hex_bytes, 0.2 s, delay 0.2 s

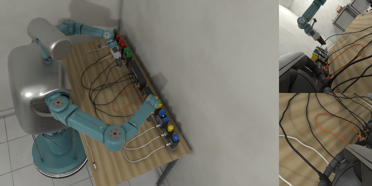R 181 1173 685, 31 91 -27, -38 38 84, 3, tips 18 33 107, 19 57 108, 7 45 63. L -7 1172 1094, 31 91 -26, -39 37 84, 3, tips 18 -33 107, 18 -58 108, 6 -45 64. Base. Camera 1295, 9 80 60, 99 -11 0

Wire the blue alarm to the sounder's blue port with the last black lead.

7C38619237FE8027EFFFF7F98127FB8047EB7E88008008007C9857916800800800FFF800800800800800800800800800800800800
